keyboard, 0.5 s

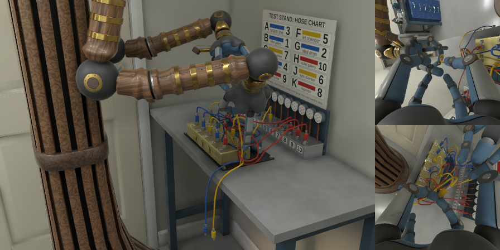R 153 433 1159, -10 71 70, 99 0 13, 0, tips 0 -9 162, 116 0 177, 0 9 161, -116 0 177. L 145 352 1236, 10 56 -83, -75 59 30, 52, tips 0 36 179, 36 0 179, 0 -36 179, -36 0 179. Camera 1485, -1 38 93, 100 3 0

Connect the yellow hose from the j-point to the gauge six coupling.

R> middle 0 -1 -1 L> d2 f22 s22
